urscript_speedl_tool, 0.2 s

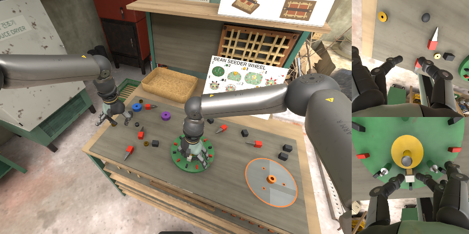R 66 665 347, 1 100 0, 94 -1 -35, 24, tips 0 -22 145, 23 78 145, 0 19 147, -23 78 145. L -269 584 485, -1 100 1, 100 1 -5, 34, tips 0 27 145, 23 -102 129, 0 -25 147, -23 -101 131. Base. Head 0 48. Camera 724, 0 75 67, 100 0 0

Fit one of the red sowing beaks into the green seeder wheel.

speedl(in_tool([0.000, -0.002, -0.006, 0.00, 0.00, 0.00]), a=5) # right
rq_move(202) # right
set_thumb([0.000, 0.000, 0.000]) # right
set_index([0.000, 0.069, -0.038]) # right
set_middle([0.000, 0.006, 0.000]) # right
set_ring([0.000, 0.064, -0.036]) # right
speedl(in_tool([0.000, 0.000, 0.000, 0.00, 0.00, 0.00]), a=5) # left
rq_move(186) # left
set_thumb([0.000, 0.000, 0.000]) # left
set_index([0.000, 0.000, 0.000]) # left
set_middle([0.000, 0.000, 0.000]) # left
set_ring([0.000, 0.000, 0.000]) # left
set_base([0.000, 0.000, 0.00])
set_head([0.00, 0.00])
